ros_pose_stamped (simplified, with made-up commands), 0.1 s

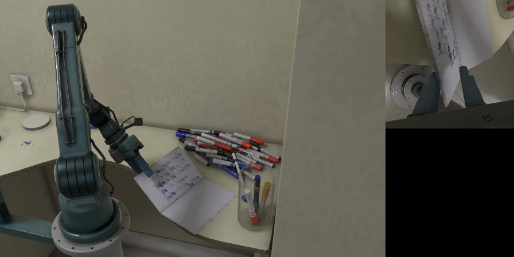R 290 -11 86, -9 -61 -79, -33 -73 60, 29. Camera -571 -440 880, 79 25 -56, 28 -96 -3
pose: {position: {x: 0.2905, y: -0.0106, z: 0.0858}, orientation: {x: 0.929, y: -0.172, z: 0.014, w: 0.327}}
gripper: {position: 0.0288}

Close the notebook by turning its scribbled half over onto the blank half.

pose: {position: {x: 0.2816, y: -0.0288, z: 0.1028}, orientation: {x: 0.950, y: -0.190, z: 0.009, w: 0.247}}
gripper: {position: 0.0228}
